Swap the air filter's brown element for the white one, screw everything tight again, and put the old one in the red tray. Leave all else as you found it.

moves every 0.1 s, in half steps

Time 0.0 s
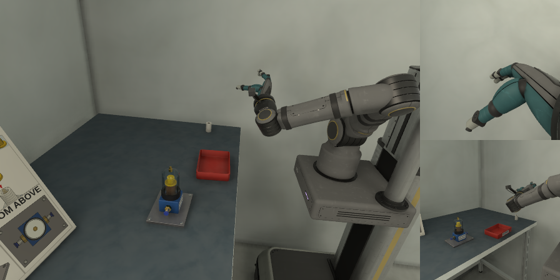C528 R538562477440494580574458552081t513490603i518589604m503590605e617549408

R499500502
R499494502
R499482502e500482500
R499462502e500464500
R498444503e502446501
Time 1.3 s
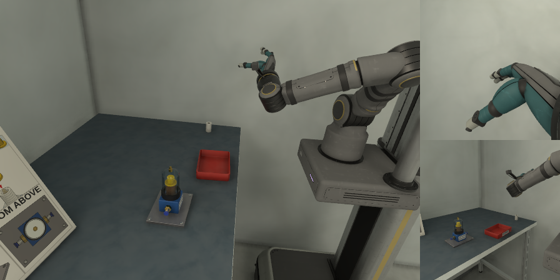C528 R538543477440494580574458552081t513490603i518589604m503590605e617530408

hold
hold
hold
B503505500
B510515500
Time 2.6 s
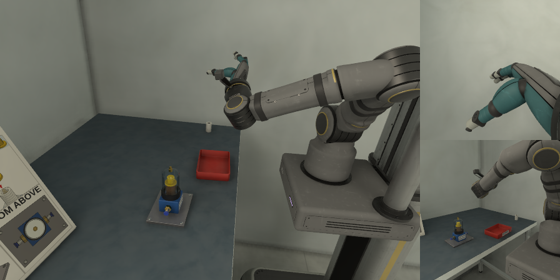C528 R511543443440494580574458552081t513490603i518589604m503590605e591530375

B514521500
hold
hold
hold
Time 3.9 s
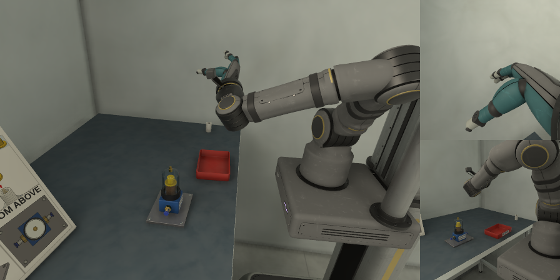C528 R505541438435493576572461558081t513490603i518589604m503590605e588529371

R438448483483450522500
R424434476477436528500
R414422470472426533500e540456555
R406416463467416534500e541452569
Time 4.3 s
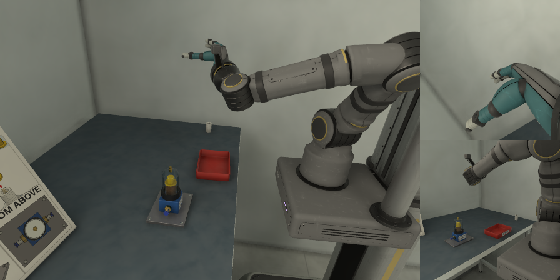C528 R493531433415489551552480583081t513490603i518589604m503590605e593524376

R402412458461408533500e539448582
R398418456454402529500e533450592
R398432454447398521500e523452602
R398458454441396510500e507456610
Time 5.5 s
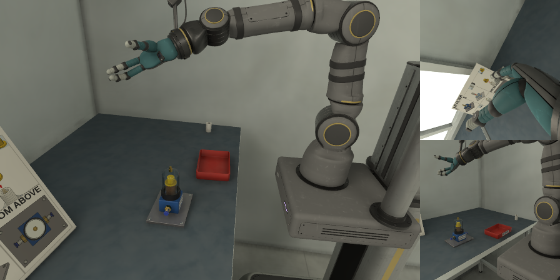C528 R459535384441503419446573542081t513490603i518589604m503590605e582510417

R556642373510430400500e404524487
R575650400527440396500e407528466
R588650430545454397500e414532449
R587642469563468405500e421536437
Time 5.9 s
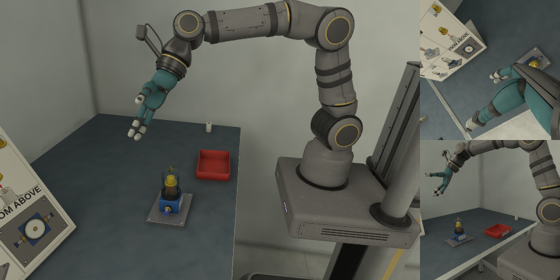C528 R471559368479536409478589541081t513490603i518589604m503590605e568514414

R573628509582482420500e431542427
R550608546597492438500e441546418
R528582573607500457500e452548413
R512550580607504473500e463550415
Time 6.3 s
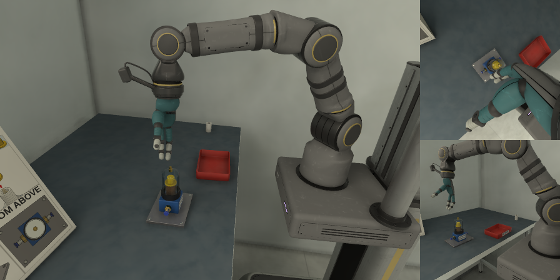C528 R480577375502579438502562579081t513490603i518589604m503590605e559521402

R506518575602506486500e477546418
R502492561593508498500e488542427
R502476545580506504500e495536435
R503468531566506505500e500530447
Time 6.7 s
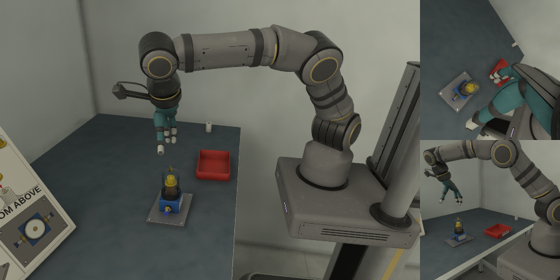C528 R480577386503598482506518598081t513490603i518589604m503590605e556527391

R503470520549506507500e502524460
R502478513532504504500
R501486507
hold
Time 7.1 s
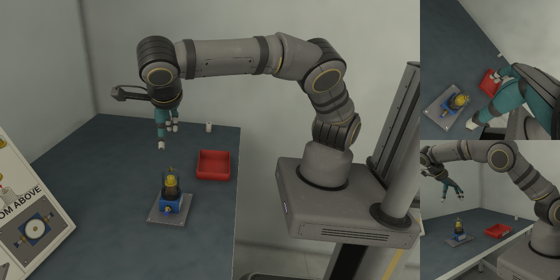C528 R481574388500600499508501600081t513490603i518589604m503590605e556530386

hold
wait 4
R500500504
hold
hold
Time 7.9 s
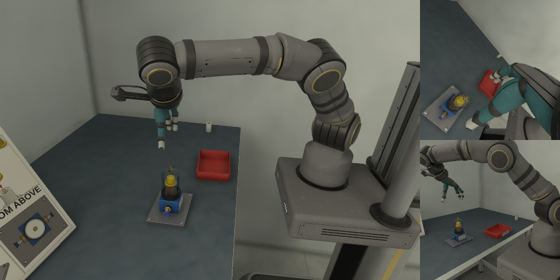C528 R481574389500600500508500600081t513490603i518589604m503590605e556530386

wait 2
R500504504500502500500t500505501i500495501m500494500
R501512507500506500500t500511501i500489501m500489500
R501526510500514500500i500488501m500488500
R501538514500520500500t500506500i500495500m500490500
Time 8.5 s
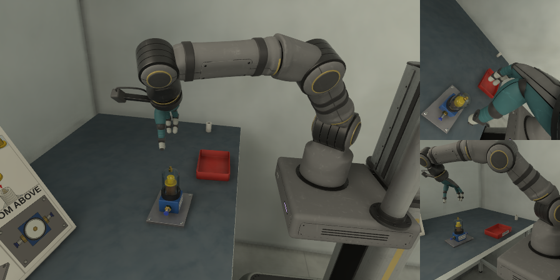C528 R481575389500600500511500599069t513498605i518579606m504580605e556531386

R502552517500528500500t500505500i500496500m500495500
R503560520500532500500t500504500i500498500m500499500
R504566521500536500500t500514500i500491500m500497500
R504568521500538500500t500502500i500501500m500499500
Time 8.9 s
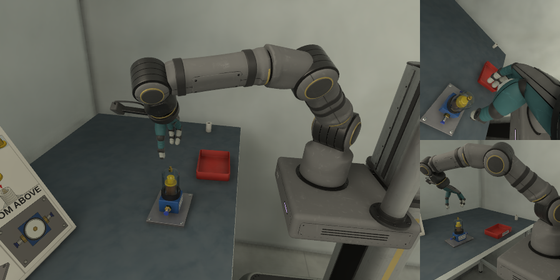C528 R481584392500600500526500596058t513505605i518575606m504576605e553534385

R503570520500542500500t500511500i500494500m500495500
R502570517500548500500t500495500i500502500m500501500
R502570513500554500500m500501500
R502568508500558500500m500502500
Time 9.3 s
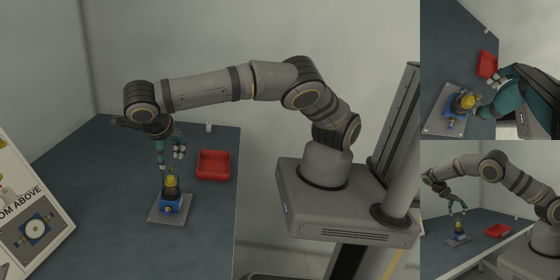C528 R481595394500600500549500587054t513507605i518573606m504574605e547539385

R502562505500554500500
R500552504500546500500t500502500i500498500m500497500
R501538503498530499500t500508500i500493500m500491500
R501526503498518499500t500512500i500489500m500488500
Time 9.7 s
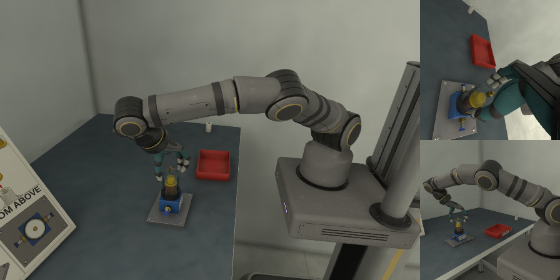C528 R481604395500600501570499571053t513506605i518572606m504572605e541546386

Rt500511500i500489500m500488500
Rt500505500i500495500m500495500
R499502502500500500500i500497499m500499499
Rt501515497i500490498m500496498
R499502502t502527494i499483496m500492498
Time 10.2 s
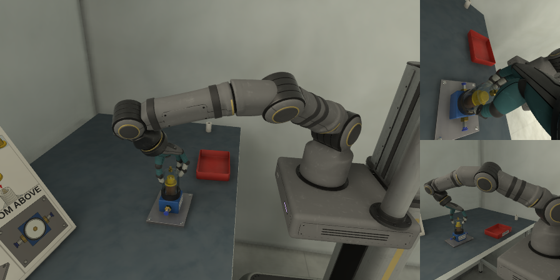C528 R481606395500600500573500569039t512513605i518565605m503564605e541547386

Rt503530491i499480495m500490497
Rt503530491i499479494m500488497
Ri500478494
R501502503500498500500
R501500503500484500500
R499500502500464500500
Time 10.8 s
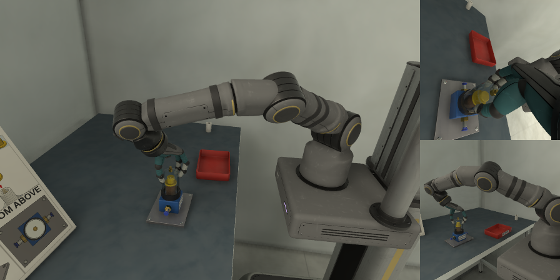C528 R482606395500600500570500572037t513513604i519563605m503563605e541547386

R499500502500428500500
R499500502500396500500
R498500503500370500500
R496500502500358500500t496530492m502491498
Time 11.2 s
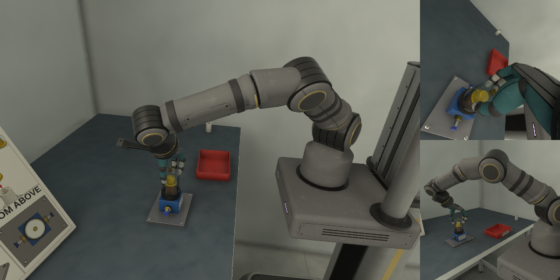C528 R482606395500600500525500597037t518513604i518563605m502562605e550539382

R496500502500352500500
R497500501500352500500t496527493i499482496m502492498
R500500500500352500500
R500500500500352500500t501528493
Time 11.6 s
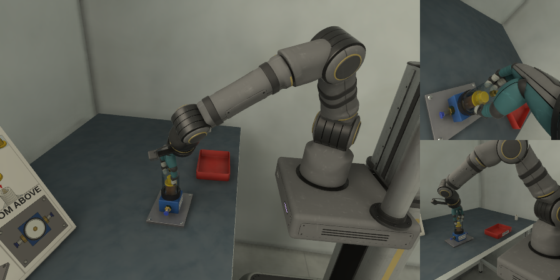C528 R481606395500600499457500591038t512512605i519562605m503562605e564524387

R502502501500354500500t502527493i498484496
R503502499500358500500
R503502499500374500500t501525494i498485496m501493498
R502502501500394500500t501528493i499483496m501492498
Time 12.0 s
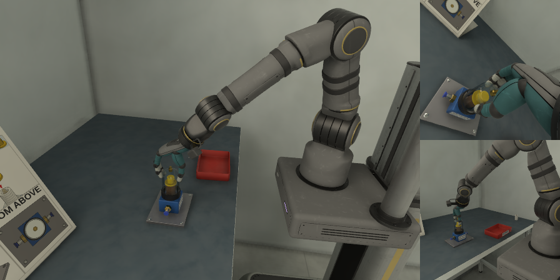C528 R481606394501600500404501529038t513513604i518564605m503563605e571516401

R502502501499412502500t501530491i499480495m501490497
R501502503499420502500t501530491m501489497
R501502503499424502500
R500502504500426500500e483500566
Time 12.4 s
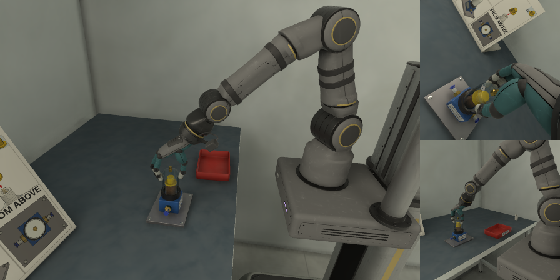C528 R481606394500600500401500490038t512514604i518564605m503564605e570514412

R500502504500428500500
R500502504498422499500
R501502503498402499500
R499500502497380498500
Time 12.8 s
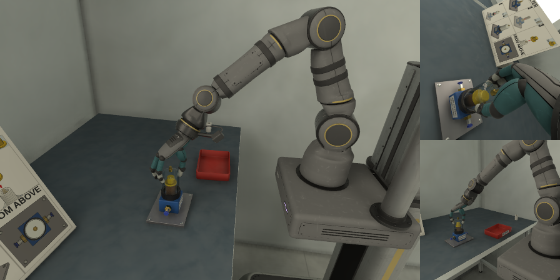C528 R482606394500600503418502443038t512514604i518564605m503564605e566515421

R499500502494364499500
R499500502494356499500
R498500503494354499500
R500500504497354498500
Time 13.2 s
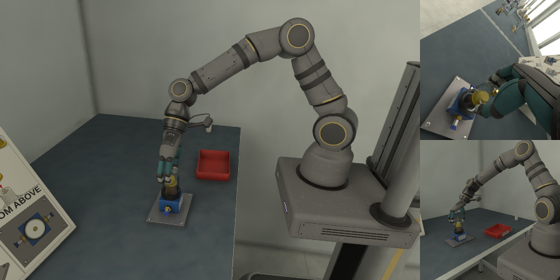C528 R482605394499600501480501402038t512513604i518563605m504563605e555523432

R500500504498354499500t503530491
R500502504499356497500
R500502504499356497500
R500502504499362497500t501520496i499487497m500493498
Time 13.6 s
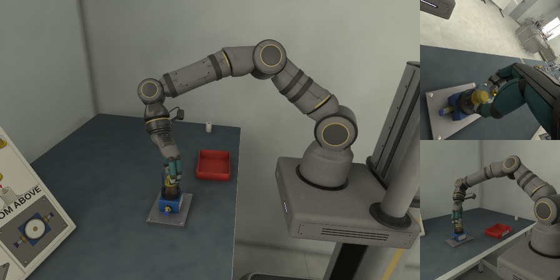C528 R482605394499600500554501416038t514513604i518563605m504563605e540537433

R500502504501380498500t499505500i500497500m500498500
R500502504502408497500t499499500i500501500m500501500
R500502504502444497500t499499500i500501500m500502500
Rt499498500i500501500m500502500
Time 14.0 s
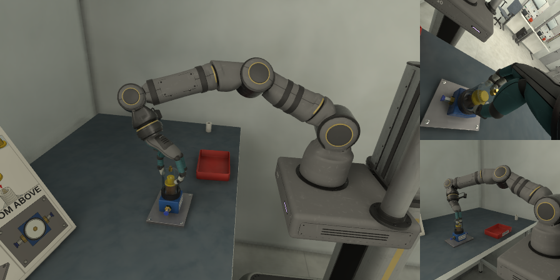C528 R482606394500600500587500451042t514511604i519566606m503565605e532547425

R501500503501488498500t499498500i500502500m501503500
Rt499494500i500506500m501507500
Ri499508500m501509500
Rt500496500i499505500m500505500
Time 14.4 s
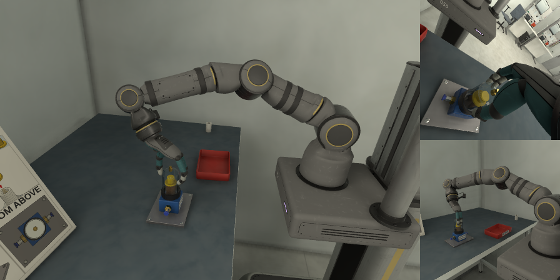C528 R482606394500600500589500454054t513506605i518572606m504572605e532549424

Rt500499500
hold
Rt500501500
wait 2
R500498500500516500500
R500498500500536500500
R500498500500572500500
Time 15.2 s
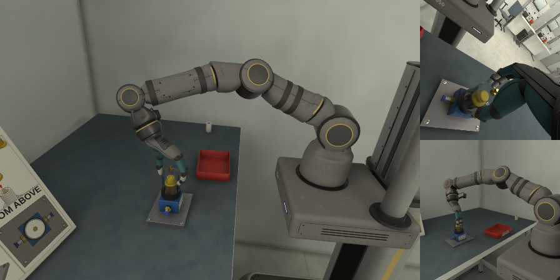C528 R482605394500600501585500448054t513506604i518573606m504573605e532548425

R500498500497604501500
R500498500497628501500
R502498501498640499500
R501498503498646499500
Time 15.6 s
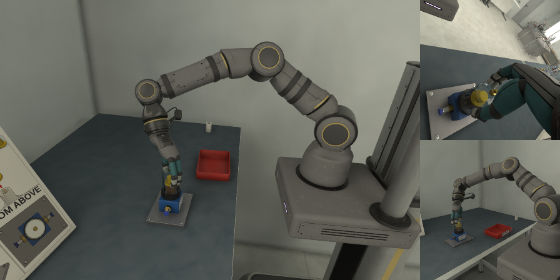C528 R482605394500600500541500409054t513506605i518573606m504573605e541536434

R501500503498648499500
R500500504500648500500
R500500504500648500500
R499500506500648500500
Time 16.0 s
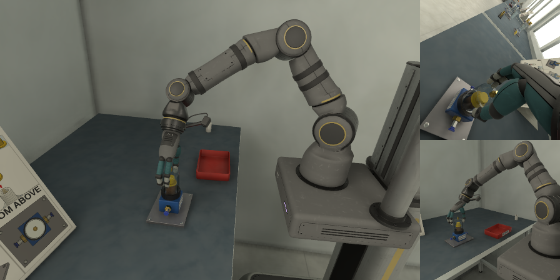C528 R481605393501600500465501406054t513506605i518573606m504573605e556523433

R499502506500642500500
R500500504499624502500
R500498504501602503500
R499496502500586504500
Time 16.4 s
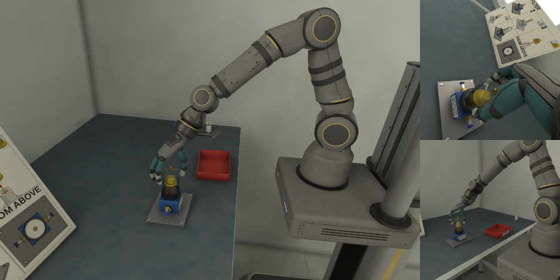C528 R482606394502600500413502452054t513506605i518573606m504573605e566515422

R497494501501576503500
R498494499499574502500
R498494499499572502500
R497496501501572503500e514502434
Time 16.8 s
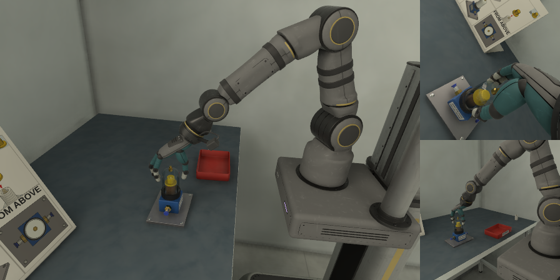C528 R482606394502600499400501490054t513506605i518573606m504573605e570514411

R497496501502576501500
R494496503503594502500
R495496504503616502500
R494494503505634503500
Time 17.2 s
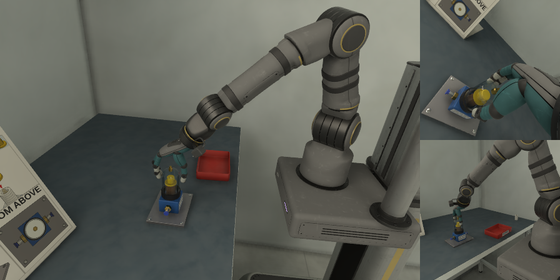C528 R482606394502600498407503536054t513506605i518573606m504573605e570516401

R496494502505644503500
R499496502503646502500
R503498499503646502500
R503500499503646499500
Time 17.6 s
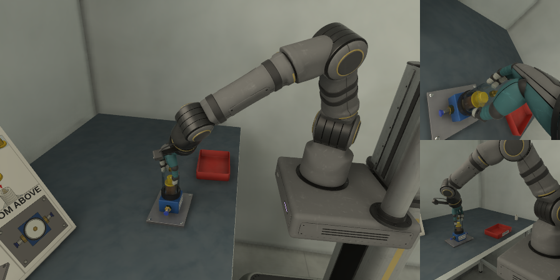C528 R481605395500600499459501591054t513506605i518573606m504573605e564524387

R503502499501646498500
R504502498499644497500
R504504498499640497500t500503500i500499500m500497500
R503502499499622497500t500508500i500493500m500492500
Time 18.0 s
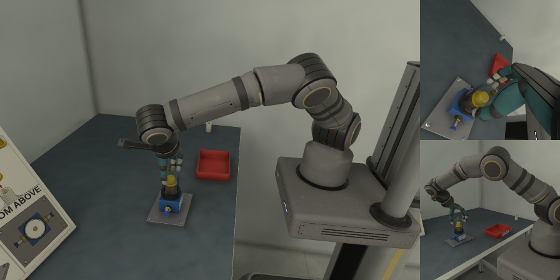C528 R481605395499600500526500596054t513506605i518573606m504573605e550538382

R503502499499598497500t500512500i500489500m500488500
R503502502499564497500i500489500m500493500
Rt500499500i500498500m500499500
R502500501498512499500t501510499i500494499m500497499
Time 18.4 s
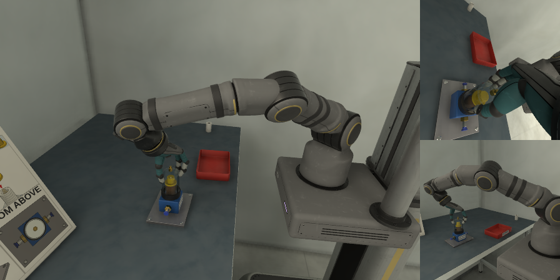C528 R481605394500600501571500570041t512512605i518565606m504565606e541547386

R500500500498500499500t502522495i499488497m500493498
R500500500498484499500t503531491i499482495m500490497
R499500502500464500500
R501498503500430500500t502530491i499480495m500488497
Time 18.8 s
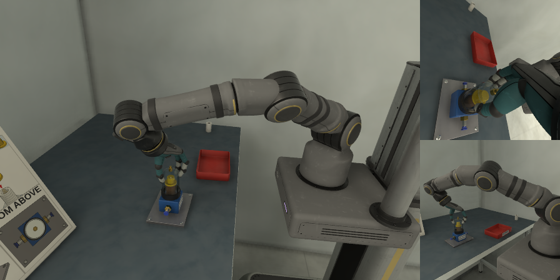C528 R481606394500600500567500574038t514514604i518565605m503565605e542546385

R501498503500396500500
R501498503500372500500
R499498502500360500500
R499498502500356500500
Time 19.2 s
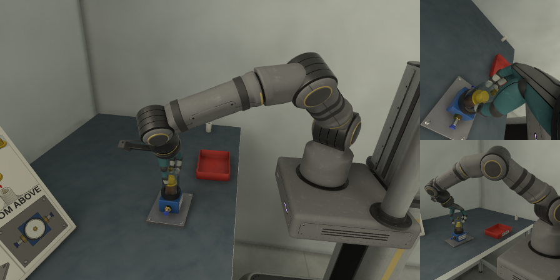C528 R481605394500600499524501597038t514514605i517564605m503564605e554535382

R499498502500354500500
R500498500502354501500
R500500500502354501500
R500500500500354500500
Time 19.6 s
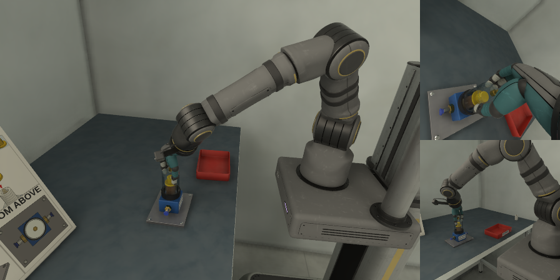C528 R481605394500600500440500580038t513513605i517563605m503563605e567521390

R501500498500358500500
R502500501500374500500
R502500501499396502500
R502500501499412502500t500531490
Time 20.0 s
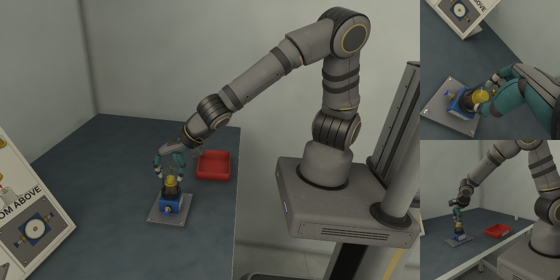C528 R481605394501600500402501522038t514514604i517564605m503564605e571515403

R501500503499420502500
R499500502499424502500
R498500503500428500500
R498500503498428499500
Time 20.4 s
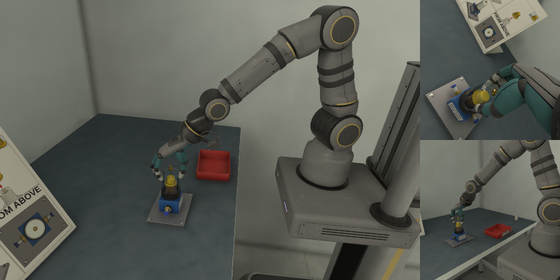C528 R482605394500600501402500480038t512514604i518564605m503565605e570514414

R498500503498422499500e472512569
R499500502496402500500
R497498501496382500500
R497498501494366499500
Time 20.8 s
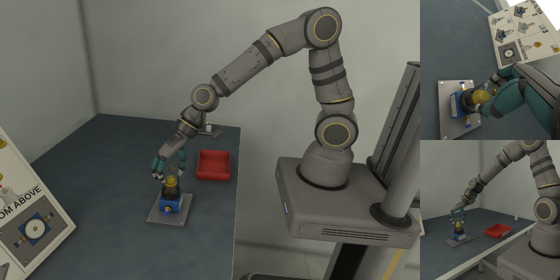C528 R482605394500600503423502436038t512515604i517565605m503565605e565516425

R497498501494358499500
R497498501494354499500
R499498502497354498500
R498498503497354498500
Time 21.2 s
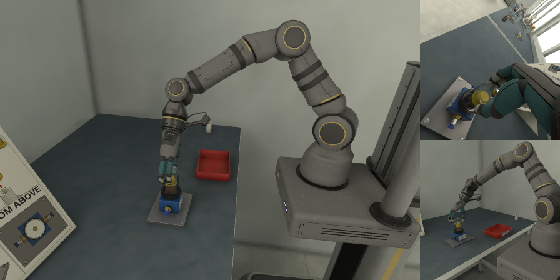C528 R482605394499600501489501401038t512513604i518563605m503564605e552526435

R498498503499356497500
R498500503499356497500
R499500502499362497500t501521496i500488498m501493499
R499500502499382497500t500505500i500497500m500498500
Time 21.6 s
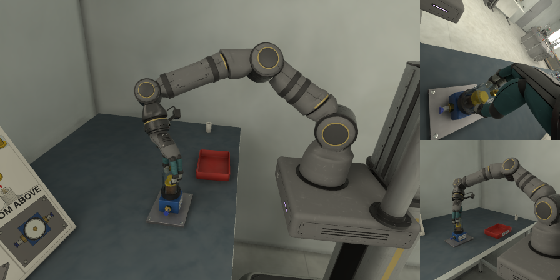C528 R482605394498600500562501422038t513513604i518563605m503564605e537541432

R499500502500410496500t499499500i500501500m500501500
R499500502502444497500t499499500m500501500
Rt498499500i500502500m500502500
R501500503t498498500i500502500m500503500
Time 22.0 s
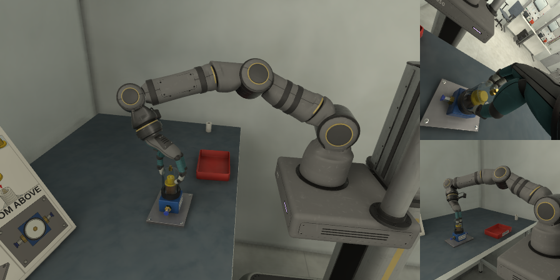C528 R482605394500600500588500452043t514510605i518566605m503565605e532548425

Rt498494499i500507500m500507500
Ri500508500
Rt500497500i500505500
R501498503498504499500i500501500
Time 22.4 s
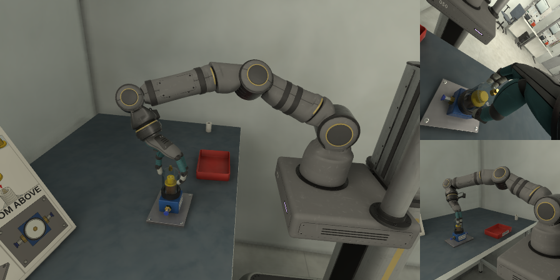C528 R482605394500600500588500453054t512505604i518573605m503571605e532549425

R501498503498518499500
R499498502500542500500t501501500
R500498500500578500500
R500498500500610500500
